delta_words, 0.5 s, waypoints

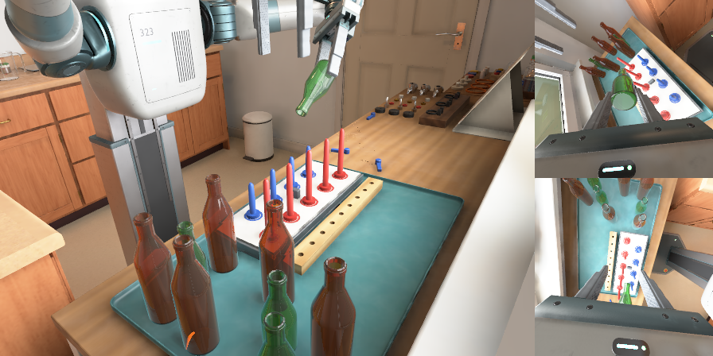R 23 97 665, 1 100 0, -80 1 60, 72. L 123 189 842, -25 69 -68, -42 55 72, 53. Base. Camera 498, -2 47 88, 100 5 0

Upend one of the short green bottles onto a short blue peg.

R left 1 near 2 tipaway 0 L left 17 down 26 away 35 tipaway 29 tipright 21 close 10 B500500500
